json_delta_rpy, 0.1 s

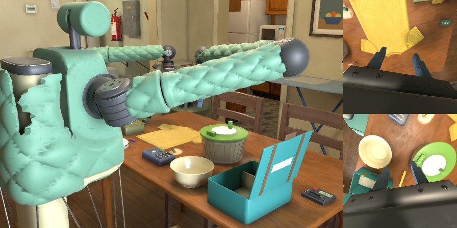R 583 -102 321, -4 8 -100, 76 65 2, 53. L 807 390 278, -1 0 -100, 45 89 0, 66. Base. Camera -498 -1190 720, 62 74 -28, 76 -64 -1

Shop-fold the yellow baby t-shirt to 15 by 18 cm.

{"right": {"position": {"x": 1.8, "y": 21.3, "z": -6.3}, "rotation": {"roll": -0.8, "pitch": -0.4, "yaw": 2.2}}, "left": {"position": {"x": 2.9, "y": 5.1, "z": -5.8}, "rotation": {"roll": 0.0, "pitch": 0.1, "yaw": -1.1}, "grip": 0.57}}
